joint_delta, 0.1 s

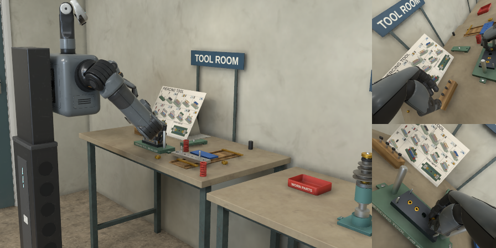R joints 37 21 -65 97 4 -75 71, 550 52 851, 7 1 -100, 99 11 7, 3, tips 16 37 124, 24 57 125, 6 57 124, -14 43 56. L joints 18 62 -3 102 73 -73 -9, 592 390 1014, 0 0 -100, -89 46 0, 18, tips 17 -30 123, 25 -64 125, 6 -64 125, -13 -40 66. Torso joints 686. Base. Camera -741 -1735 1393, 63 75 -20, 77 -64 1

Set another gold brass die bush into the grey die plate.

R499496501498495492507497t500499500i500499500m500499500r500500500 L500500500500500500500499t500500500i500501500m500500500r500500500 B500500500
